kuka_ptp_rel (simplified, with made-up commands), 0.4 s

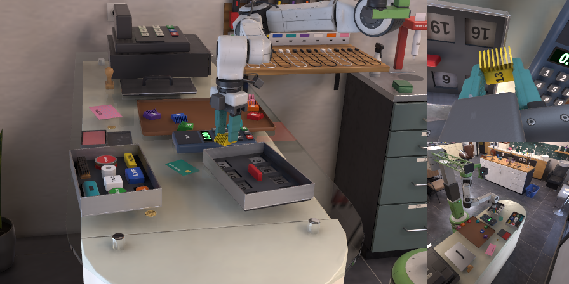R joints 48 81 -99 129 77 -89 53, 752 65 1085, 1 0 -100, 49 -87 1, 39. Torso joints 587. Base. Camera 1082 1466 1660, -19 -90 -38, -98 19 3

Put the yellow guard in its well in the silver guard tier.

PTP_REL {A1 -14.86, A2 0.57, A3 -1.47, A4 4.64, A5 -0.71, A6 0.24, A7 -17.76}
GRIP(35.6)
